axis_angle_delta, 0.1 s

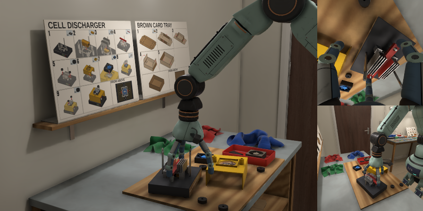R 505 35 75, 4 1 -100, 97 23 4, 136, tips 0 -75 148, 69 34 147, -68 34 147. Base. Camera -24 1043 495, 52 -83 -20, -85 -53 -1

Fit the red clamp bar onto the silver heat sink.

position: 0.0 0.0 -0.3; rotation: 0.14 -0.99 0.01 0.1; gripper: 12.1; index: -1.4 -0.3 0.3; middle: 1.5 -0.3 0.3
